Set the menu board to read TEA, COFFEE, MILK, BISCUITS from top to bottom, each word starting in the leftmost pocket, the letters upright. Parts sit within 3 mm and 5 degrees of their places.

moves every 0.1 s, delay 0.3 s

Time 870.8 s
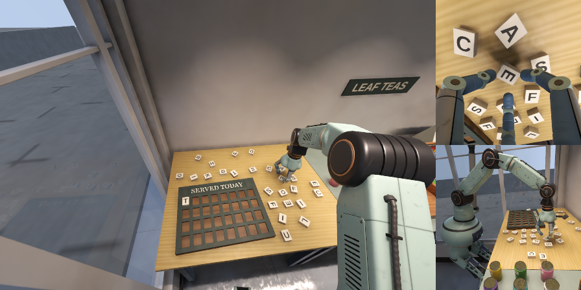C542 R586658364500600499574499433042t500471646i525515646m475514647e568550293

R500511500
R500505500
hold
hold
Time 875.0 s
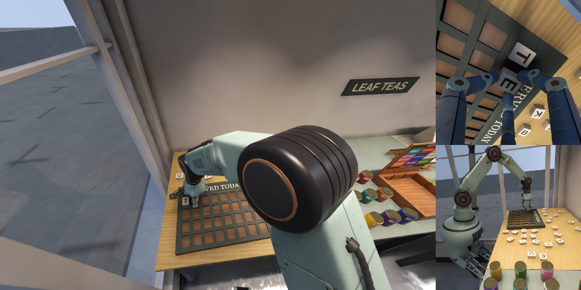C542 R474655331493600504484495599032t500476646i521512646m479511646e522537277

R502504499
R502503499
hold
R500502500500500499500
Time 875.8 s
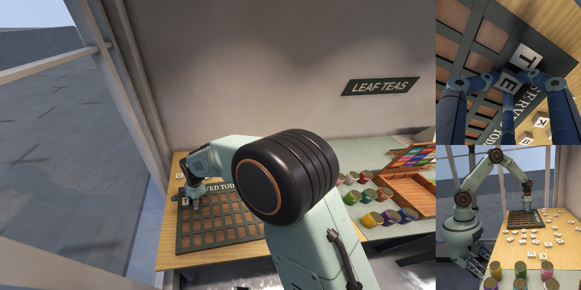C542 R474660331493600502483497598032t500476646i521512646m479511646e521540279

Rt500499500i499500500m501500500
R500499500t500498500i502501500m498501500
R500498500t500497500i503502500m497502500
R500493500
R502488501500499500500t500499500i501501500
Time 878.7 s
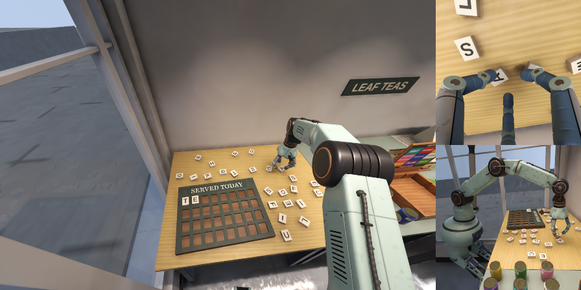C542 R587655380499600499420500560043t500471646i526515646m474515646e569562300

R500500500500500500500
hold
R500500500
R499501500
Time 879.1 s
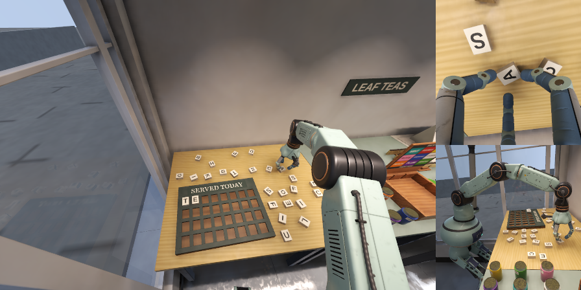C542 R591658382500600500418500558043t500471646i526515646m474515646e571567302

R499509501500499500500
R499517501
R500516501
R500511500
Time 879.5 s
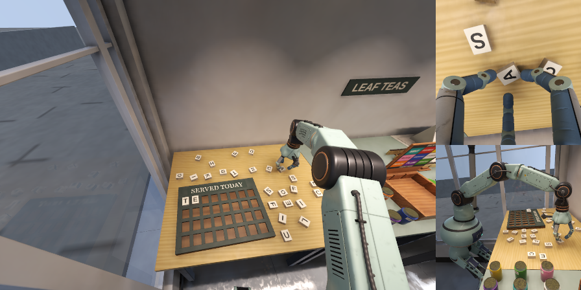C542 R591658382500600500418500558043t500471646i526515646m474515646e571567302

R500505500
hold
hold
hold
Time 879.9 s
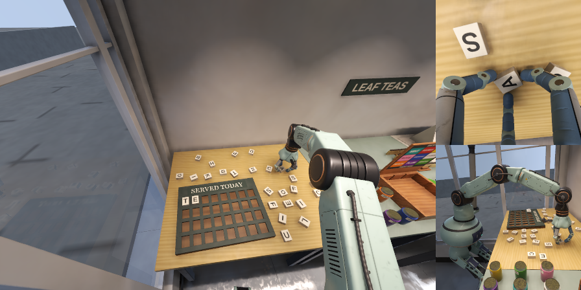C542 R591665382500600500418500557043t500471646i526515646m474515646e572570303

Rt500504500i497498500m504498500
hold
Rm504498500
Rt500504500i497498500m504498500
Rt500501501i497498501m501500500
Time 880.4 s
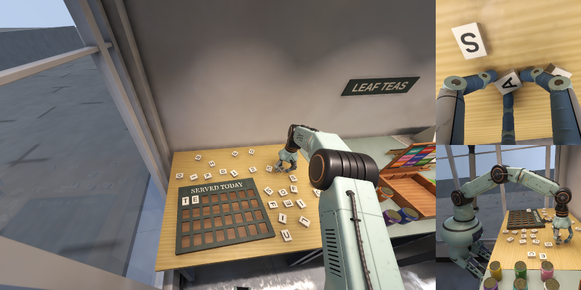C542 R591665382500600500418500557037t500474646i524514646m477513646e572570303

Ri499500500m501499499
Rt500503498i496498498m506496497
Rt500507497i492495496m510494496
Rt500509496i490494495m511493495
Rt500508497i491495496m510494496
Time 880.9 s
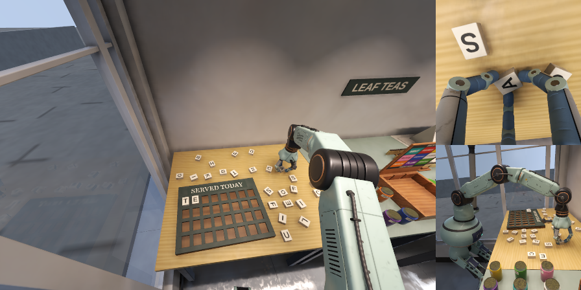C542 R591665382500600500418500557034t500475647i522513646m478513646e572570303

R500493500
R500482500
R494475497500498500500
R484475492500494500500
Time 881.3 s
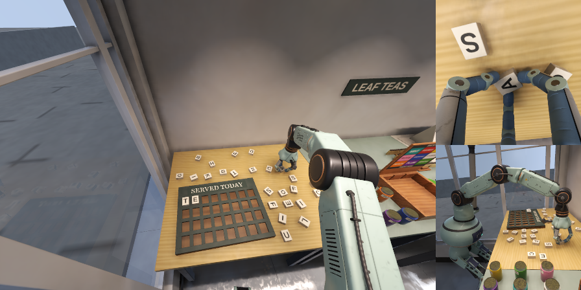C542 R591664382500600500418500557032t500476646i521512645m480512646e572570303

R469478486500489500500
R453485479500484500500
R445491475500481500500
R443495474499480500500
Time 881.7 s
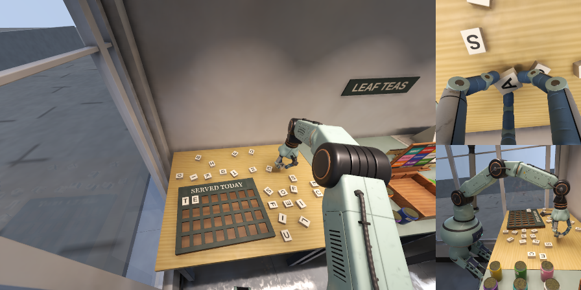C542 R584653378500600500413500549032t500476646i521512645m480512646e567559299

R442498474499480500500
R442499474500480500500i492496497m509493496
R443499474500480500500
R443499475499481501500
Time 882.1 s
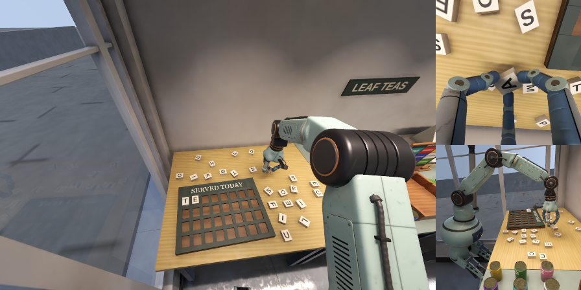C542 R562651369500600500403500525032t500476646i521512645m480512646e559548293

R442500475500480501500
R443501475501480502500
R443501474501480502500
R443501474501480502500
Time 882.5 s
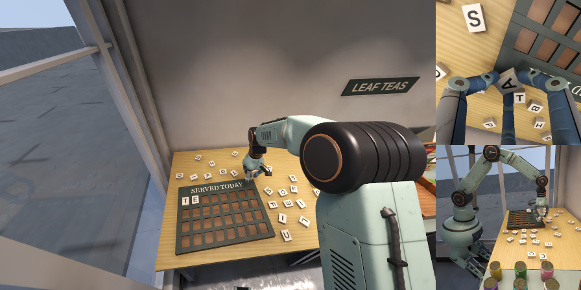C542 R534650356500600501400500491032t500476646i521512645m479512646e546538284

R442502474502480502500
R442502474502480502500
R447503475501482502500
R454506479501484502500
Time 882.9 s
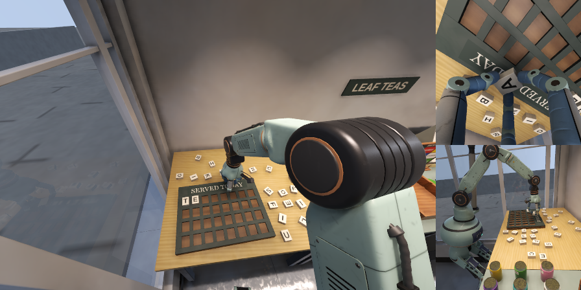C542 R508651344497600503408499461032t500476646i521512645m479512646e537534279

R466508485501488502500
R478508490501493501500
R489505495501496501500
R496502498
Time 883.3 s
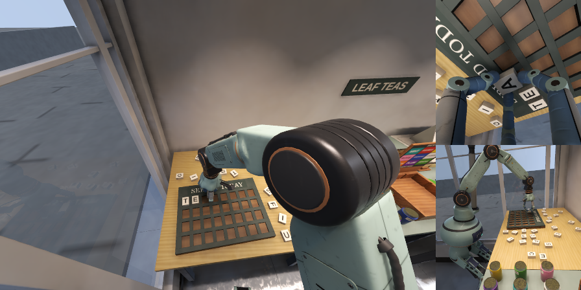C542 R488653335495600504420498440032t500476646i521512645m479512646e529534277

hold
hold
R500507500
R499513500
R500512500t500508497i493495497m508492496
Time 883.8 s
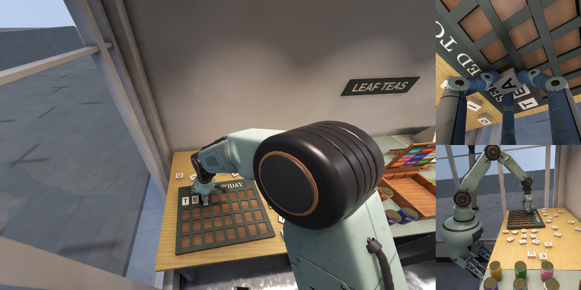C542 R485655333494600505422498437032t500476646i521512645m479512646e527535277

R501507500
R501504499
R501503499
R501502500
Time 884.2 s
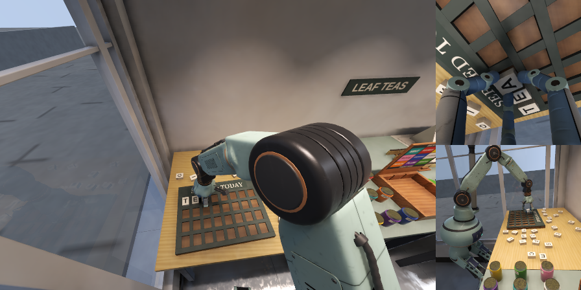C542 R485659333494600505422498437032t500476646i521512645m479511646e526537278

R500502500
hold
R500501500
hold
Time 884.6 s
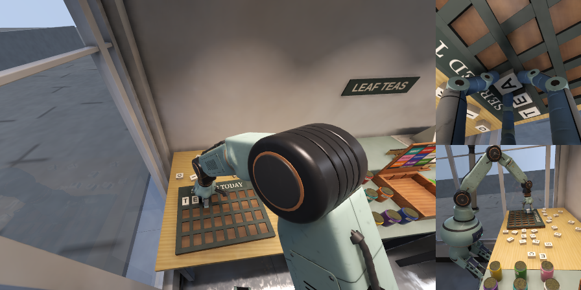C542 R485660333493600505422498437032t500476646i521512645m479511646e526537279

hold
R500501500500499500500t500504499i497498499m504497499
Rt500500499i499500500m501500500
Rt500498500i502501500m498501500
R501499500t500497500i503502500m498501499
R501494500
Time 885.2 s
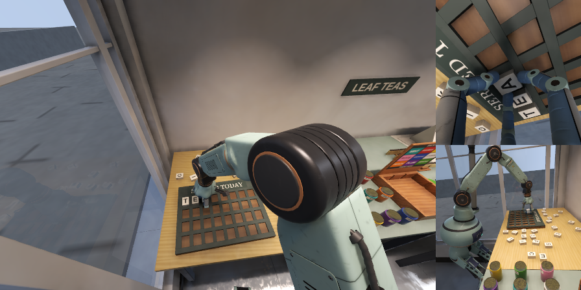C542 R485660333494600505423498436033t500475646i521512645m478512647e526537279

R502488501i501500500
R510486506499502499500t500499500m498501500
R521487512498504499500t500499500i501501501m498501501
R535490520498507498500t500499500i502501501m498501501
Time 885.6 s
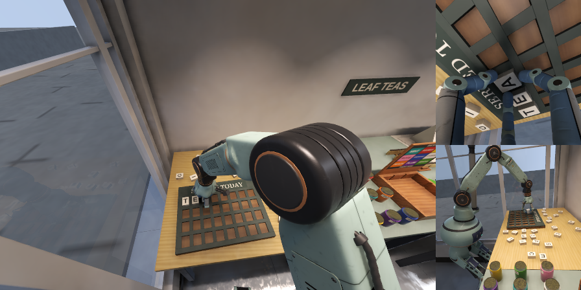C542 R486658333494600505423498436038t500472646i523513645m477513646e527536278

R548492527498510497500m499501501
R553495530497511497500t500499500i501501500
R554497530497511497500i501501500
R554499530499512497500
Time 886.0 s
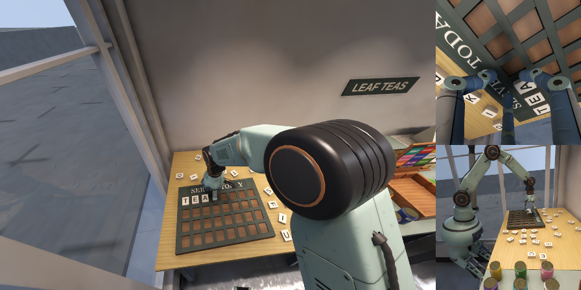C542 R500653342497600502416498445041t500471646i525514646m475514647e533535279

R554499530500512498500
R555500529500511499500
R554500530501511500500
R552501529501511500500
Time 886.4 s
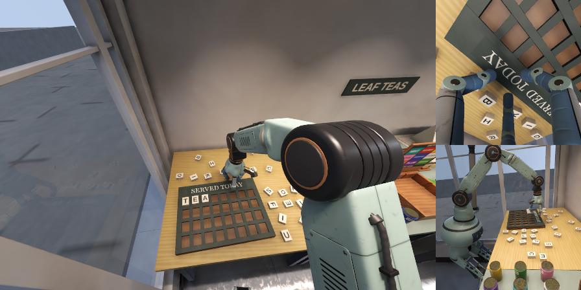C542 R524652355500600499408500461043t500471646i525515646m474514647e542540286

R554501530500511499500
R553502529500511499500
R552503528501511500500
R547506526501510500500
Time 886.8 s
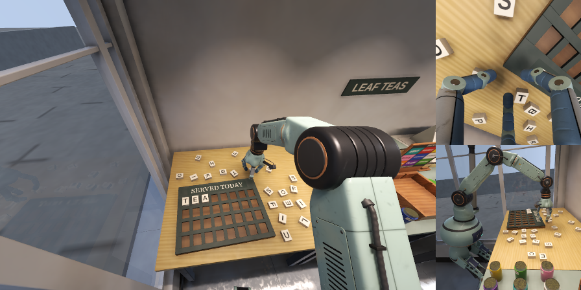C542 R548652368500600499403500477043t500471646i526515646m474514647e552547293

R538510521500508499500
R527512515500506499500
R515512509
R506507504501501500500
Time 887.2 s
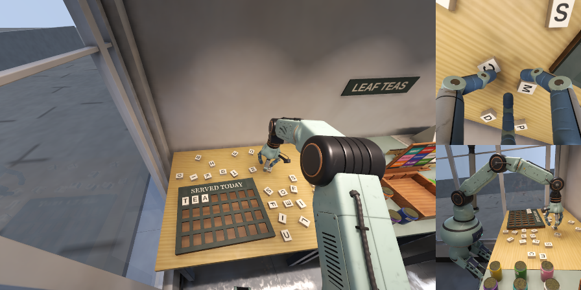C542 R569655380500600499400500492043t500471646i526515646m474514647e561559300

hold
hold
hold
R500509500
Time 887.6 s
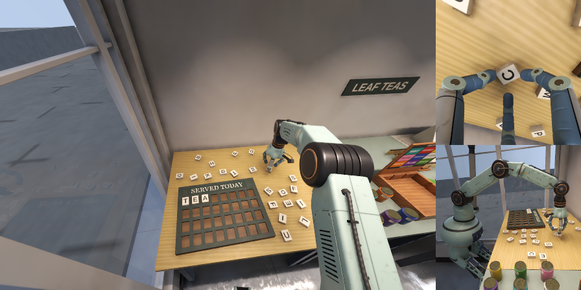C542 R573658382500600500400499495043t500471646i526515646m474514647e563563302

R500517499
R500516500
R500510500
R500505500
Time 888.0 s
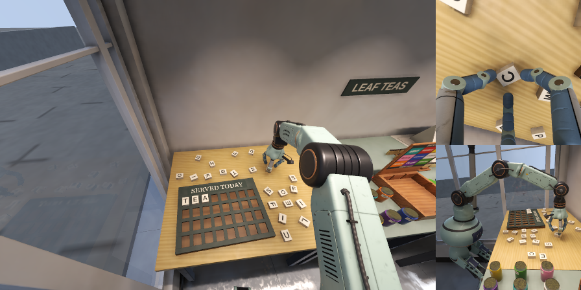C542 R573662382500600500400500495043t500471646i526515646m474514647e563565302

hold
hold
hold
Rt500504501i496498501m505498500
